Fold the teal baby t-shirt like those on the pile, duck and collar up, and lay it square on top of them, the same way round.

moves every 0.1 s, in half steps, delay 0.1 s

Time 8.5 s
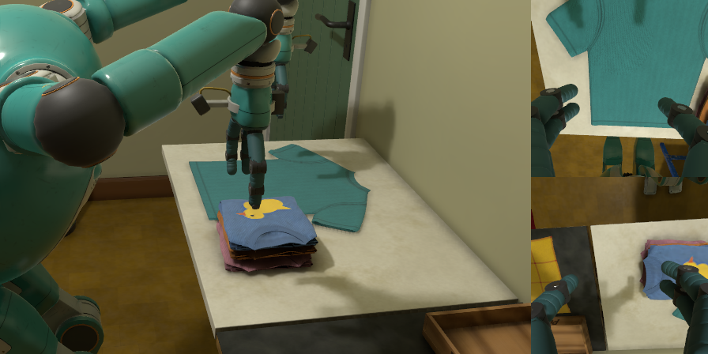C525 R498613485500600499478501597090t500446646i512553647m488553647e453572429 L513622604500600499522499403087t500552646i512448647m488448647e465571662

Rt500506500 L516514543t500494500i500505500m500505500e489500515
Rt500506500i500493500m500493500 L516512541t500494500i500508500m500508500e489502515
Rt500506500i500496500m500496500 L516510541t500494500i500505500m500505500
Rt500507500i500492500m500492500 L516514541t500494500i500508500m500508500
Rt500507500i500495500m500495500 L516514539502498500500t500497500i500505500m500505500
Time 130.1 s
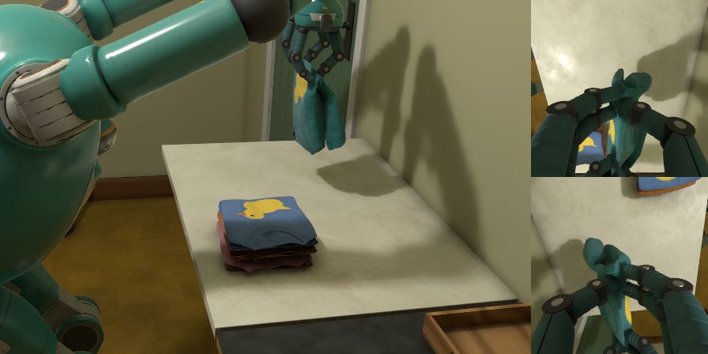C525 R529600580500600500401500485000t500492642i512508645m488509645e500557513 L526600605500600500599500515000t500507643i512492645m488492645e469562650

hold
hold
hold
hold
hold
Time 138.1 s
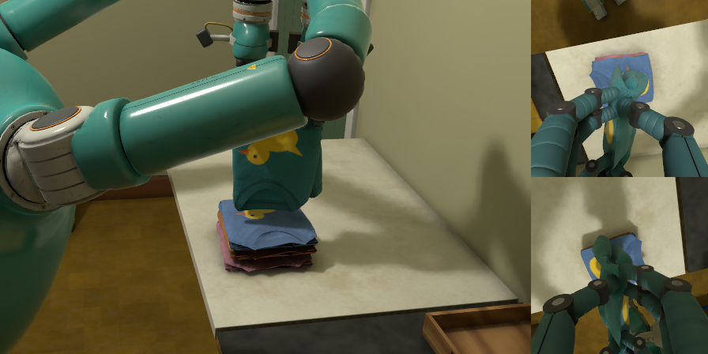C525 R523600519500600500500500400000t500493642i512507645m488508645e519563447 L498599519500600500499500600000t500506643i512492645m488492645e445552571

R505498476500482500500 L506500462500484500500
R505500478500484500500m500482491 L506500464500484500500
R503500480500486500500 L504500466500486500500
R503500480500488500500 L505498470500486500500
R503500482500488500500 L505498472500488500500
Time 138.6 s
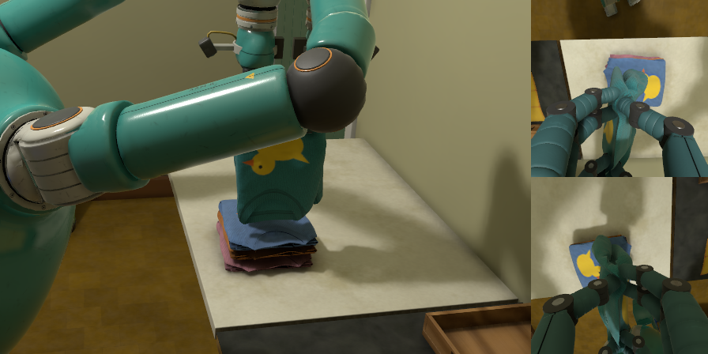C525 R524599512500600501515501401000t500493642i512507645m488508645e519564441 L500600509499600500484500599000t500506643i512492645m488492645e447552561

R503500484500488500500 L505500474500490500500
R503500486500490500500 L503500478500490500500
R502500490500492500500 L503500482500492498500
R502500494 L502500490
L500500496498498500500
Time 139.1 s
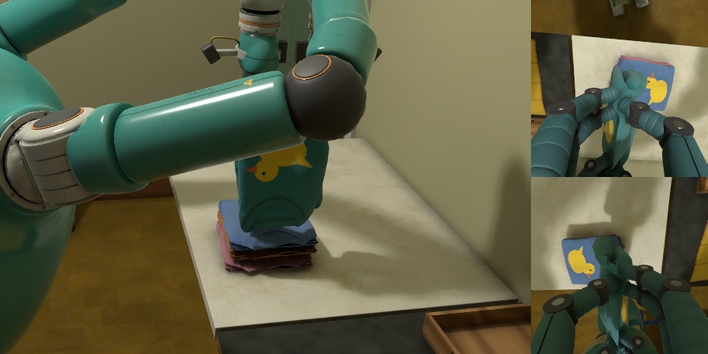C525 R525599508500600501525501403000t500493642i512507645m488508645e518565437 L501599502500600500474499597000t500506643i512492645m488492645e448552554

hold
hold
hold
hold
hold
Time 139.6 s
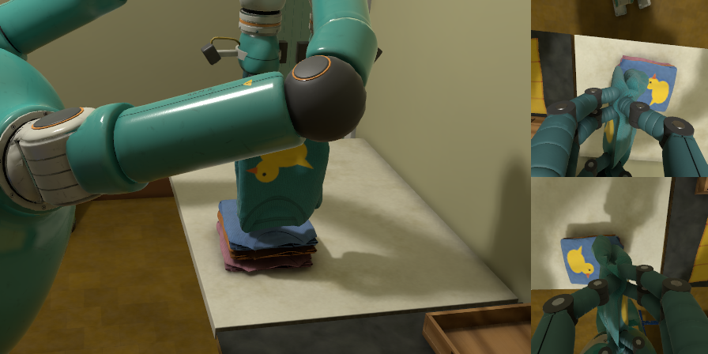C525 R525599508500600501526501403000t500493642i512507645m488508645e518565437 L501599502500600500473500596000t500506643i512492645m488492645e448552554

hold
hold
hold
hold
hold
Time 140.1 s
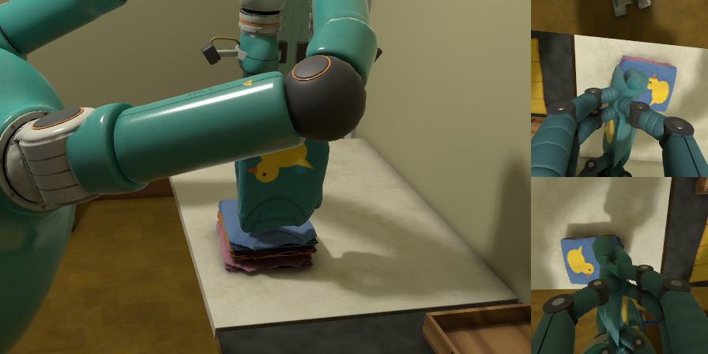C525 R525599508500600501526501403000t500493642i512507645m488508645e518565437 L501599502500600500473500596000t500506643i512492645m488492645e448552554

hold
R500502500490498496500 L500502500492500498500
R498504502482498495500e499482528 L500504502484500495500
R498504504480500495500e496474532 L500504506480500495500
R498504502480500495500e494472534 L500504504478500495500
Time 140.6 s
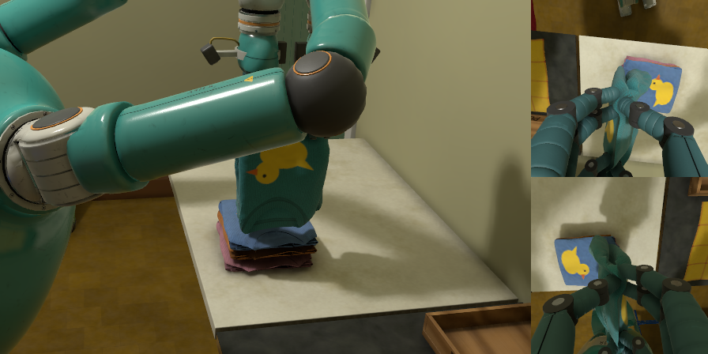C525 R525600508502600494526494404000t500493642i512507645m488508645e518563440 L501600502501600494473506596000t500506643i512492645m488492645e448552558

R500506502478500495500e494476534 L500506500478500495500
R500504502480500495500e492474534 L500504500478500495500
R498506502480500495500e492476532 L500506502480500495500
R498506502480500493500i500483491e490474535 L500506502480498493500
R500506502478500493500e488474537 L500506502478498493500
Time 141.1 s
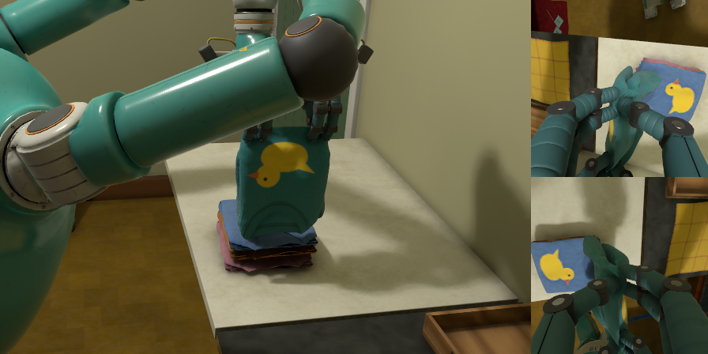C525 R525601508506596474525473407000t500493642i512507645m488508645e516556449 L501601502506596474474527593000t500506643i512492645m488492645e447556571

R500506502478500495500e488478537 L498506504478500495500t500480489
R498506502480500495500e486478537 L500506502480500495500
R500504502480500495500e484476537 L500506500480500495500i500518491
R500504500480500495500e484478539 L500506502478500495500m500517491
R498506502480500495500t500519490 L500506502478500495500t500480488m500518491
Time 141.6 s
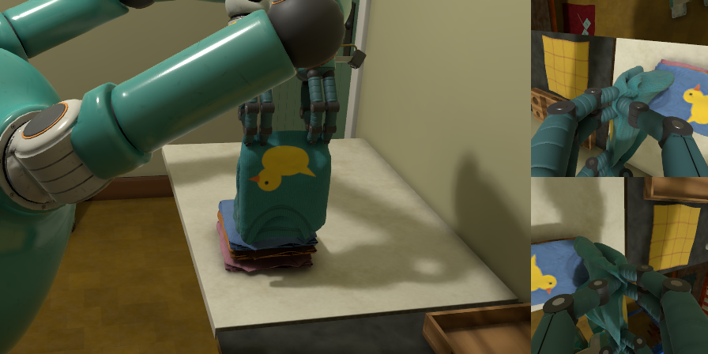C525 R525602508511589455523454414000t500493642i512507645m488508646e513550459 L501603502511589455476546585000t500506643i512492645m488492645e445562583

R498508502480500495500e490494539 L500508502480500495500
R500506500480498495500e488492537 L500506502482500495500
R500502500488498497500 L500502500488502497500
Ri500482491 L500500500
hold
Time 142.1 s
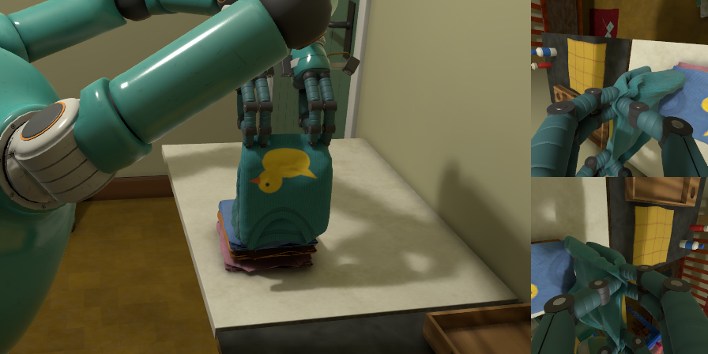C525 R525604508515579441521439424000t500494642i512507645m488508646e510547468 L501604502514579440478561576000t500506643i512492645m488492645e443569592

hold
Rt500519489
hold
hold
hold
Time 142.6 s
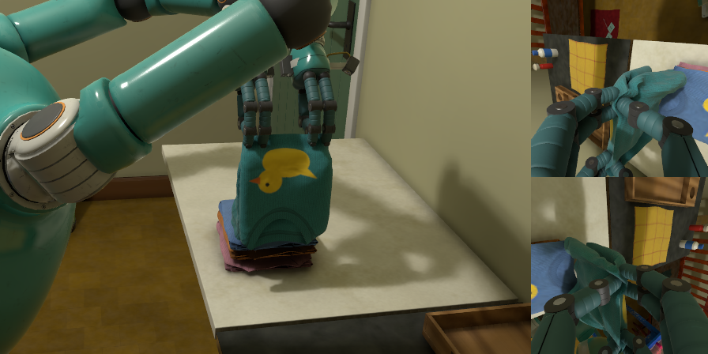C525 R525604508515579441521439424000t500494642i512507646m488508646e510547468 L501604502514579440479562576000t500505643i512492645m488492645e443570592

hold
hold
hold
hold
hold
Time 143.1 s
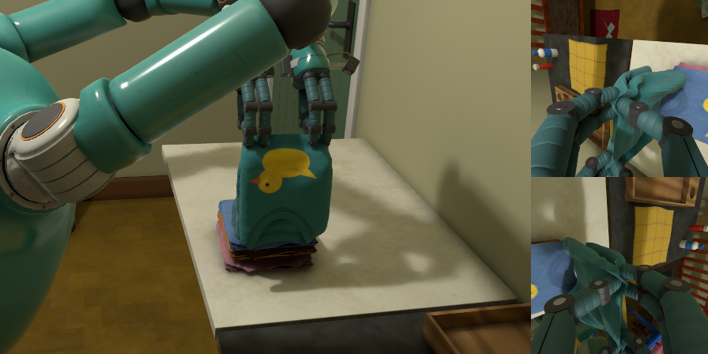C525 R525604508515579441521439424000t500494642i512507646m488508646e510547468 L501604502514579440479561576000t500505643i512492645m488492645e443570592

hold
hold
hold
hold
hold
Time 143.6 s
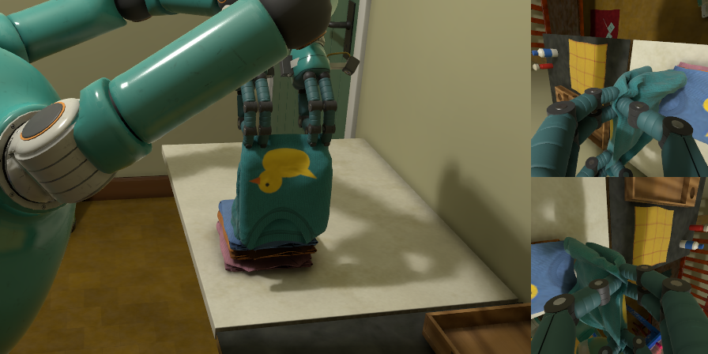C525 R525604508515579441521439424000t500494642i512507646m488508646e510547468 L501604502514579440479561576000t500506643i512492645m488492645e443570592

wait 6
R500506496500502500500 L500506496
R500512494 L500512494
R502516494 L500516494500498502500
R500514496 L500514496
R500512498 L500512498
R500512500 L500512500
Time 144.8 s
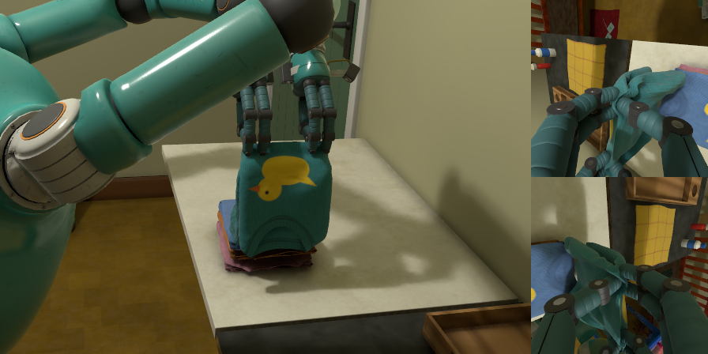C525 R525607506514579441521439424000t500494642i512507646m488508646e511548467 L501607501514579440477561576000t500505643i512492645m488492645e444571591

R498512504 L498512506498500500500
R497510512498500500500 L497510512
R495508520 L495508520
R493508526e491498530 L493508524498500500500
R493510528e486492535 L493508528
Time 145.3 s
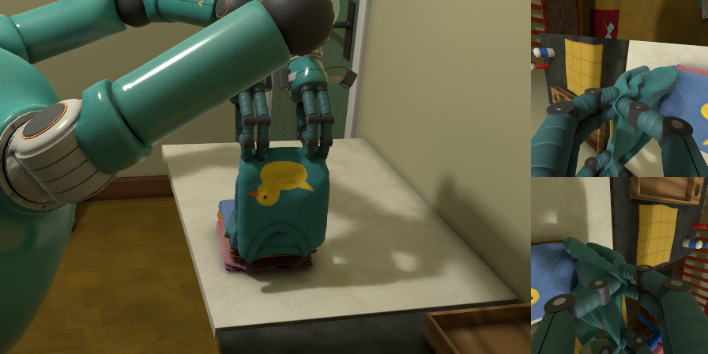C525 R524609509514579440521438424000t500494642i512507646m488508646e511550470 L501610503514578440478562575000t500505643i512492645m488492645e443573594

R493508528498500500500e482490535 L491510528
R493510524e486496533 L493510526498500498500
R493510522 L493510522
R495512522500500498500 L493512522
R495514524 L495514522
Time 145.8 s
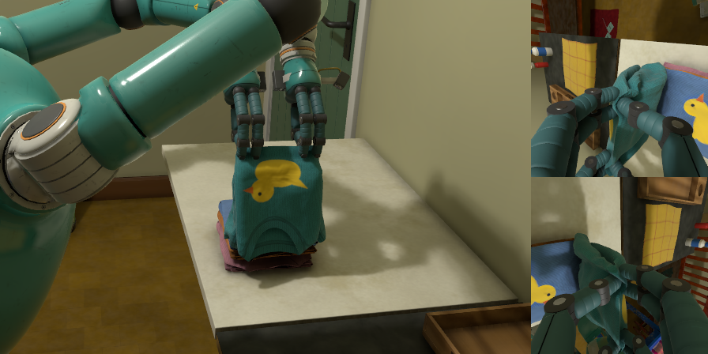C525 R523612516514578439521437425000t500494642i512507646m488508646e508549479 L499612510515577438478563574000t500505643i512492645m488492645e439576601

R493514524498500500500 L495514522498500500500
R493514522 L495514522
R495514522 L493514522
R495516522 L493516522
R495518520 L495518522
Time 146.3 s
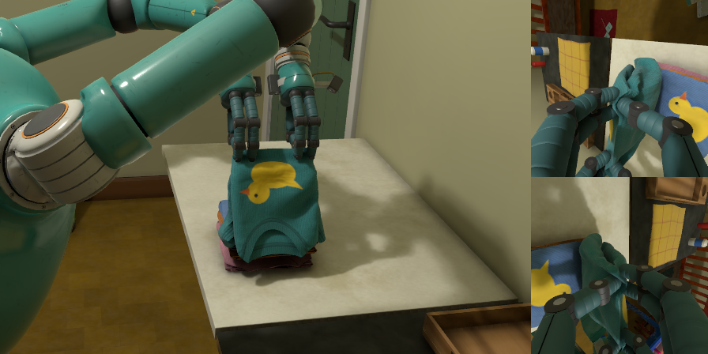C525 R521616522514577438521436426000t500494642i512507646m488508646e507552486 L497616516515577437478564573000t500505643i512492645m488492645e435579605

R495520522 L495520522
R495520522 L495520520
R495520520 L495520520
R495520520 L493522522
R493522522 L493522522
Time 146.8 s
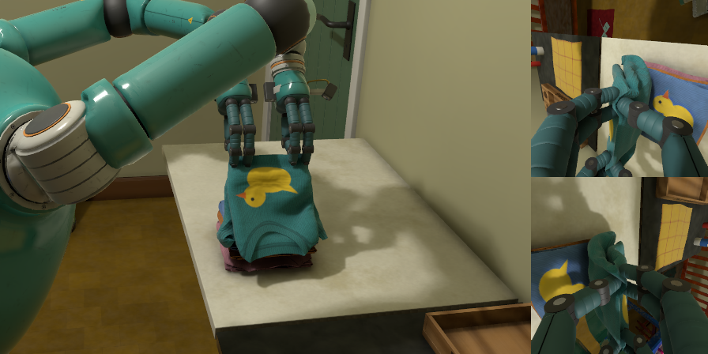C525 R520621528514577438520437425000t500494642i512507646m488508646e506556492 L496621522515577437478564573000t500505643i512492645m488492645e432582609

R495524522 L495524522
R495524520 L495522520
R497514512 L497514512
R498504504
L500500500
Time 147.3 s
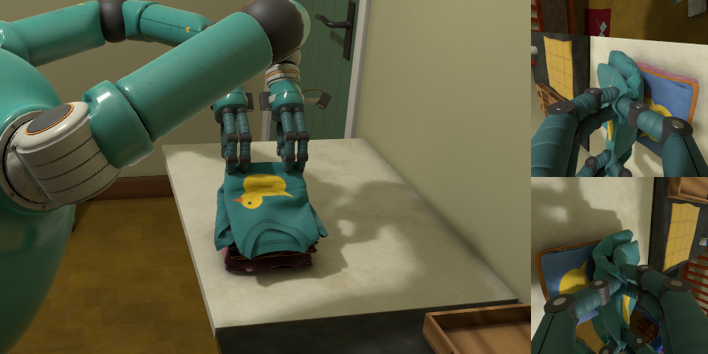C525 R518627533514577438521436426000t500494642i512507646m488508646e504560498 L495627528515577437478564573000t500505643i512492645m488492645e429586613

hold
hold
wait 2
R498508508 L498506508
R497514518 L495514516
R497518522498500498500 L495518520498502500500
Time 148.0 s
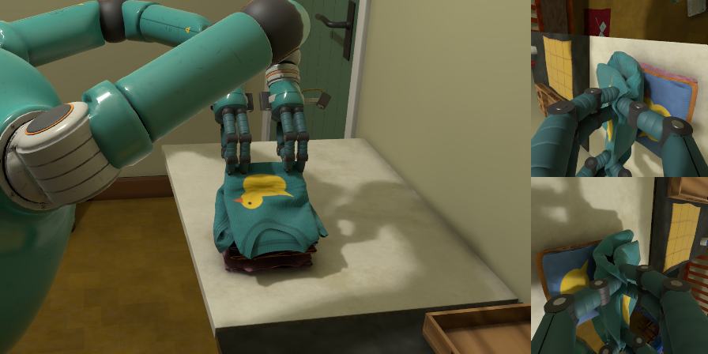C525 R518627534514577438520437425000t500494642i512507646m488508646e504561499 L495627528515577438478564574000t500505643i512492645m488492645e428586613

R497518520 L495518520
R497518516 L495518518
R497516516 L495518516
R497516516 L497518516
R497518516 L497516516
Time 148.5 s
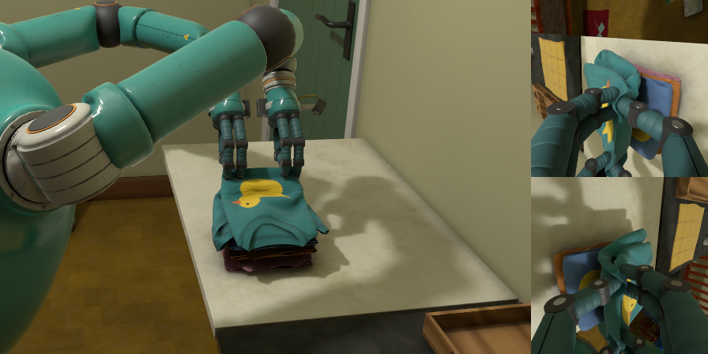C525 R517632539515577438520436426000t500494642i512507646m488508646e502566504 L493632533514576437479565573000t500505643i512492645m488492645e425590616

R497518514 L497516514
R497518512 L497518512
R497516512 L497516512
R497516512 L497514512
R496514510 L496514510
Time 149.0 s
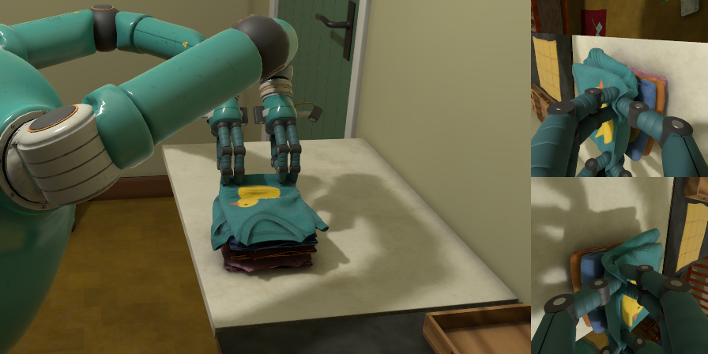C525 R516637543515577438520436426000t500494642i512507646m488508646e500570508 L492637537514576437479565573000t500505643i512492645m488492645e423592618

R498512508 L496514508
R498510508 L498512506
R498510506 L498510506
Rm500481490
R500502502
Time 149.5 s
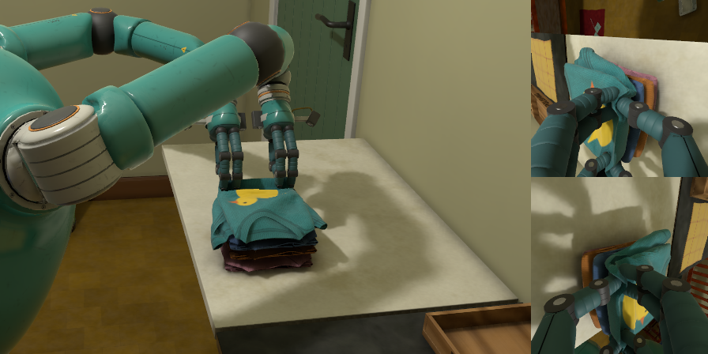C525 R516640545515577438520436426000t500494642i512507646m488509646e499573511 L492640540514576437479565573000t500505643i512492645m488492645e421594619

L500500500
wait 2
R500504502 L500502502
R500508504 L500506504
R500510504502498500500 L498508504
R500506502 L498506504502500500500
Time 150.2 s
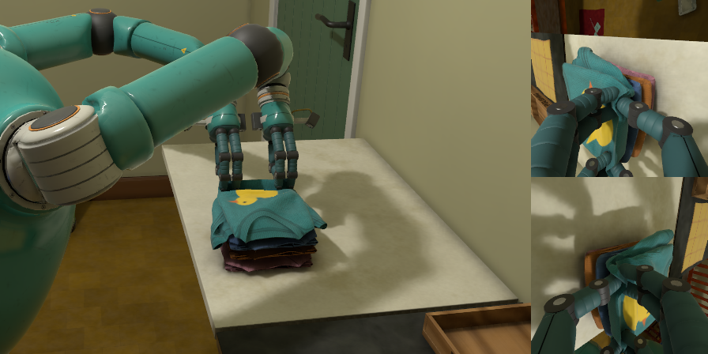C525 R516641546515577438520436426000t500494642i512507646m488509646e499574512 L492641540514576437479565573000t500505643i512492645m488492645e421594619

Rt500516492i500485493m500484493 L500504502t500484491i500516493m500515493
R500502500t500505498i500494497m500493497 Lt500495497i500507497m500506497
Rt500493502i500505500m500504500 Lt500508502i500495501m500495501
Rt500490503i500508501m500507501 Lt500511503i500493501m500493501
Rt500490503i500508501m500507500 Lt500511503i500492501m500492501
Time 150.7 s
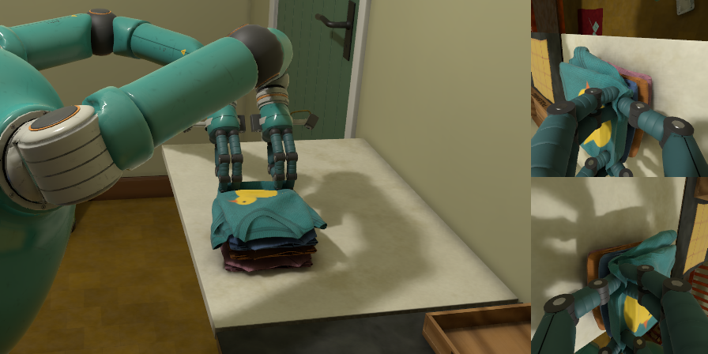C525 R515642546515577438521436426000t500492643i512509646m488510646e499574511 L492642541514577438479564574000t500508643i512491646m488491645e421594619

Rt500492502 L500500500t500509502
Rt500498501i500502500m500502500 Lt500502500i500498500m500498500
R500500502t500499500i500502500m500502500 Lt500501500i500498500m500498500
Rt500499500i500502500m500502500 L500500502t500501500i500497500m500498500
R500498502 L500498502t500501500i500498500
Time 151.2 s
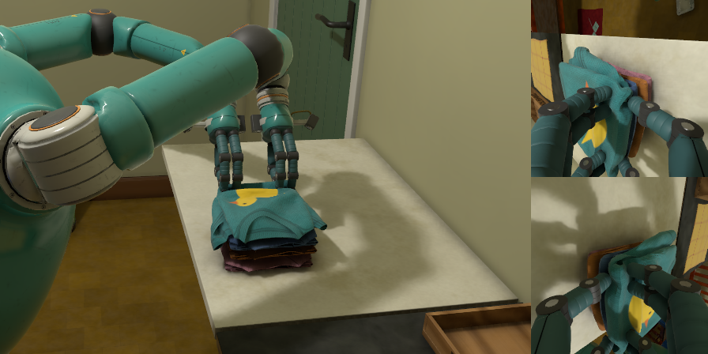C525 R515642546515577438521437425017t500482646i512516646m488516646e499574512 L492642541514577438479564574017t500518646i512484647m488484646e421594619

R500498502t500497500i500503500m500503500 L500498502t500503500i500497500m500497500
R498498504t500499500i500502500m500501500 L498498504t500501500m500498500
R498494506502500502500t500498500i500503500m500502500 L498494508t500502500i500498500m500498500
R497490512504500502500 L497490512504500500500
R497486516504500502500m500502500 L495486516506500502500i500499500m500499500
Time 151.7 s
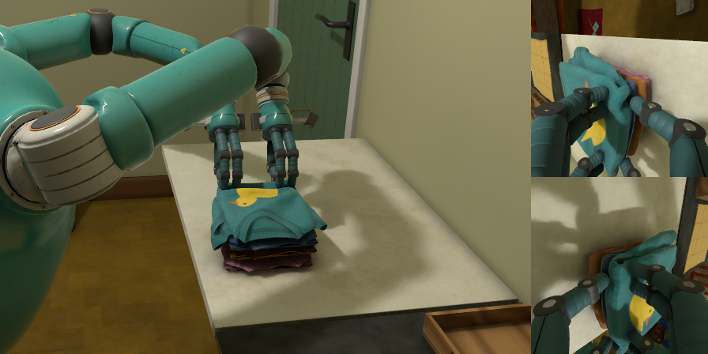C525 R515641547515578439521437425023t500480646i512519647m488519646e498574512 L491641542514577437479564574023t500521646i512480647m488481646e420594620

R497482520506500502500 L493482518506500502500m500499500
R497478520506500502500 L493478518506500502500e492472502
R497478516506500502500 L493476514506500502500
R498478508510500502500 L496478506510500504500
R502478502516500503500 L498480500516500505500
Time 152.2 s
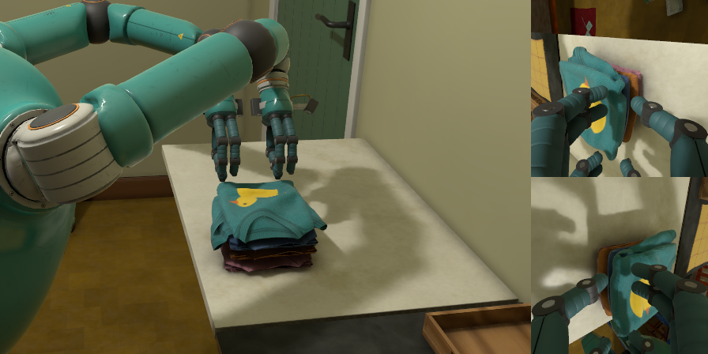C525 R514636553514581443522442422025t500479646i512521647m488521646e496572513 L490636547513580442478559577025t500521646i512480647m488479646e418588620

R504476498520500505500 L500478496520500505500
R504478498520500507500 L498476496522500505500
R504478498520500505500e520466459 L498476498520500505500
R504476498522500505500e520464455 L498476496520500505500
R506476496520500505500 L498476494520500505500
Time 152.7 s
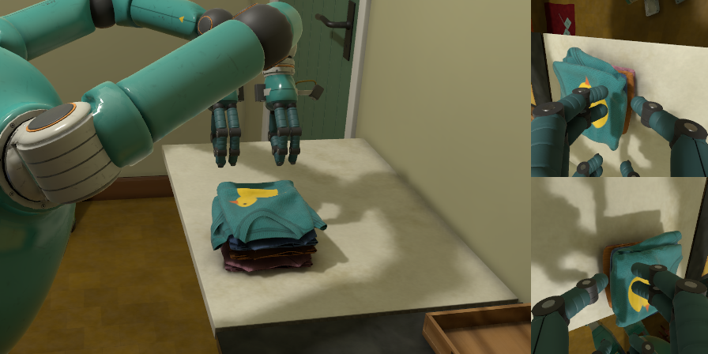C525 R515630553510590458524457413025t500479646i512521647m488521646e502564504 L489630547510590457476544587025t500521646i512480647m488479646e423579616

R506474496520500505500 L498474494520500505500
R506474496520500505500 L498476494520500505500
R508474496520500507500 L498474492522500505500
R508474494520500507500 L498474490522500505500
R508474492520502505500 L498474490520500505500
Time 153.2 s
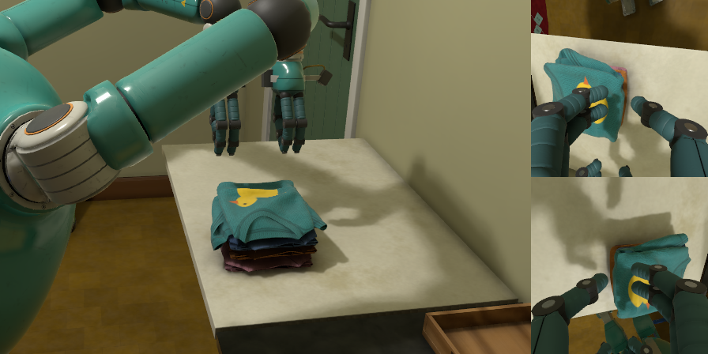C525 R517624552506597477526476406025t500479646i512521647m488521646e507557491 L488624546506597476474524593025t500521646i512480647m488479646e428569609

R504482494514502503500 L500482492514500505500
R502492498506500502500 L500492496
hold
hold
hold
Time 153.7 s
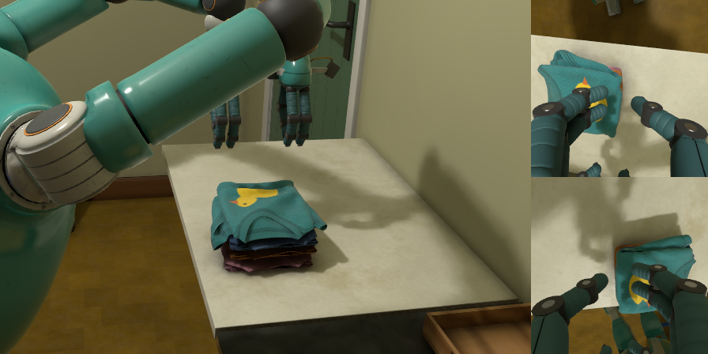C525 R517620551503599488526487404025t500479646i512521647m488521646e510555484 L488620544502599487473513595025t500521646i512480647m488479646e431564603

B494503500
B481508500
B468513500
B460516500
B460516500
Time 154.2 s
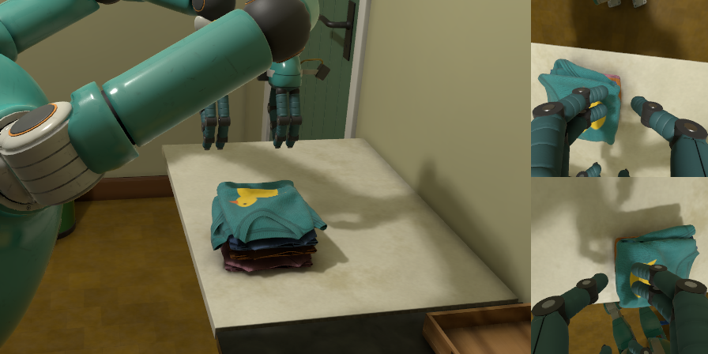C525 R510620550503599487526487404025t500479646i512521647m488521646e502555483 L481620543502599486473514595025t500521646i512480647m488479646e424564602

B469512500
B485506500
hold
hold
R504504500
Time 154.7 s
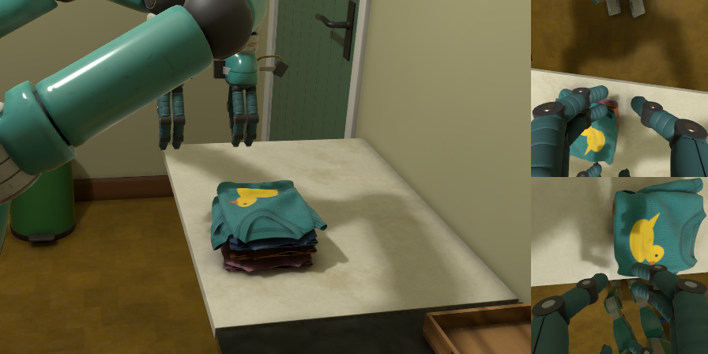C525 R495620546503599488526487404025t500479646i512521647m488521646e488555479 L466620539503599487474514595025t500521646i512480647m488479646e409564599

R496498498
hold
hold
hold
R506500468512500503500t500499500 L499508488504506492500
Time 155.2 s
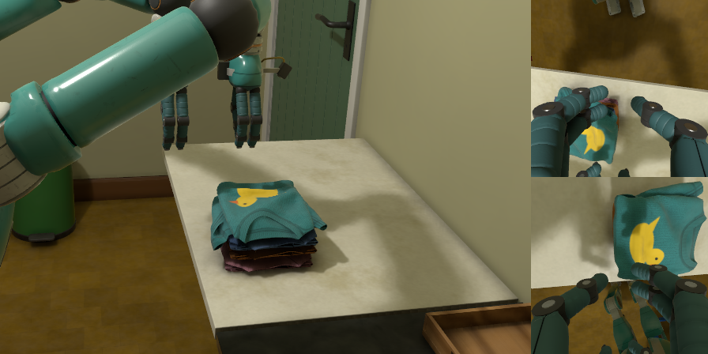C525 R496620546503599487526487404025t500479646i512521647m488521646e488555479 L467620539502599486473514595025t500521646i512480647m488479646e410564599

R509500436524502505500t500498500i500501500m500501500 L499514476509512482500t500499500
R512500423528502507500 L500516468511514479500i500501500m500501500
R511502427526500509500i500501500m500501500 L501518470509512480500m500499500
R509506434526500509500i500501500m500501500 L501520476509512480500t500496498i500503499m500503499
R509506436526502507500 L501520476509514480500t500499500i500502500m500502500
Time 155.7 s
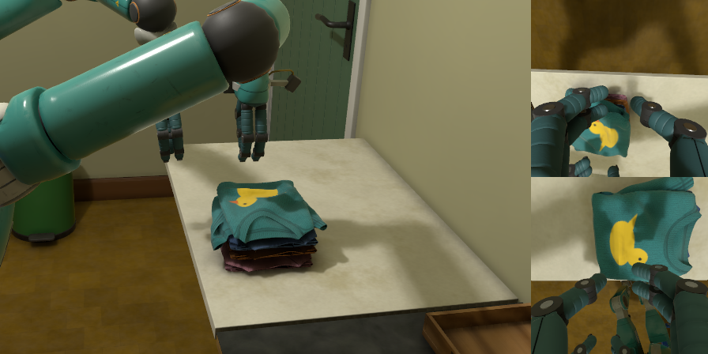C525 R498620532498600507525507403028t500477646i512522647m488522646e495556454 L467623534516598492484510598024t500521646i512480647m488479646e411563597

R511508435526502507500 L503520472509514478500t500497499i500502499
R509508439528500509500 L503520474511514477500t500500501i500501501m500502501
R507508446528500509500 L503520478511512479500t500497499i500502499m500502499
R508508450526502507500 L503520478509512480500t500500501i500501500m500502500
R508510454526502507500 L503520478509514480500m500501500
